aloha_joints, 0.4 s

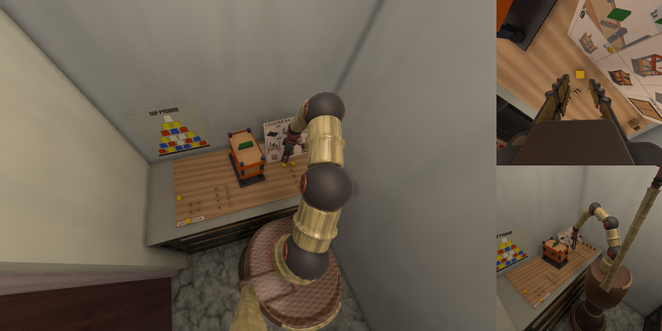R joints 24 37 33 77 0 34 -74, 601 -249 123, -1 1 -100, 76 -65 -1, 42. Torso joints 396. Base. Camera 46 169 1054, 51 -14 -85, -26 -96 0
[0.414, 0.642, 0.570, 1.349, 0.007, 0.585, -1.288, 0.32, 0.396, 0.000, 0.000, 0.000]

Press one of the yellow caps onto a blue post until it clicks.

[0.425, 0.744, 0.595, 1.291, 0.012, 0.508, -1.286, 0.32, 0.397, 0.000, 0.000, 0.000]
